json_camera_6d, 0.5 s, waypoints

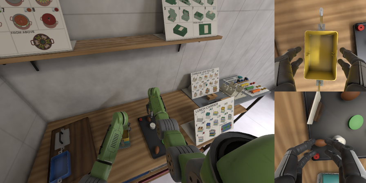R 125 205 923, 0 77 63, 30 60 -74, 23, tips 18 -20 147, 18 20 147, -18 20 147, -18 -20 146. L -123 289 785, -10 54 84, 98 -10 18, 105, tips 18 61 148, 18 -59 147, -18 -59 147, -18 61 147. Base. Camera 1691, 0 -76 -65
{"right": {"position": [0.125, 0.205, 0.923], "rotation": [0.953, -0.194, 0.233, 0.303, 0.602, -0.739], "gripper": 0.023, "thumb": [0.018, -0.020, 0.147], "index": [0.018, 0.020, 0.147], "middle": [-0.018, 0.020, 0.147], "ring": [-0.018, -0.020, 0.146]}, "left": {"position": [-0.123, 0.289, 0.785], "rotation": [-0.177, -0.839, 0.515, 0.979, -0.096, 0.180], "gripper": 0.105, "thumb": [0.018, 0.061, 0.148], "index": [0.018, -0.059, 0.147], "middle": [-0.018, -0.059, 0.147], "ring": [-0.018, 0.061, 0.147]}, "base": [0.000, 0.000, 0.000]}

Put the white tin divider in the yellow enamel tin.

{"right": {"position": [0.127, 0.199, 0.929], "rotation": [0.950, -0.202, 0.237, 0.311, 0.612, -0.727], "gripper": 0.023, "thumb": [0.018, -0.019, 0.147], "index": [0.018, 0.019, 0.147], "middle": [-0.018, 0.020, 0.147], "ring": [-0.018, -0.020, 0.147]}, "left": {"position": [-0.159, 0.277, 0.758], "rotation": [-0.512, -0.728, 0.456, 0.854, -0.373, 0.363], "gripper": 0.105, "thumb": [0.018, 0.061, 0.147], "index": [0.018, -0.060, 0.147], "middle": [-0.018, -0.060, 0.146], "ring": [-0.018, 0.061, 0.146]}, "base": [0.000, 0.000, 0.000]}
